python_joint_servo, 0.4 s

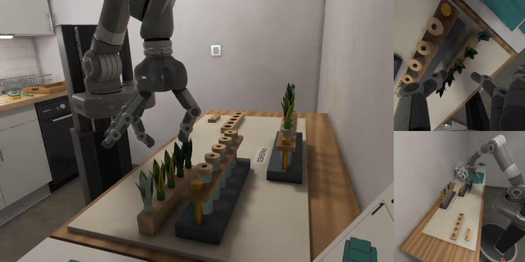R joints -13 34 -33 91 0 72 72, 638 -104 184, 0 0 -100, -45 -90 0, 53, tips 0 -39 175, 30 123 158, 0 37 178, -30 124 157. Torso joints 811. Camera 1143 -422 380, -74 60 -30, 64 77 -5
arm.servo_j([-0.231, 0.598, -0.571, 1.581, 0.007, 1.257, 1.250])
arm.gripper.move(0.053)
arm.move_thumb(0.000, -0.039, 0.175)
arm.move_index(0.030, 0.123, 0.158)
arm.move_middle(0.000, 0.037, 0.178)
arm.move_ring(-0.030, 0.124, 0.157)
torso.move(0.811)

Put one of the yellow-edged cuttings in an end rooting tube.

arm.servo_j([-0.243, 0.614, -0.589, 1.591, 0.037, 1.238, 1.332])
arm.gripper.move(0.054)
arm.move_thumb(0.000, -0.040, 0.175)
arm.move_index(0.030, 0.125, 0.157)
arm.move_ring(-0.030, 0.123, 0.158)
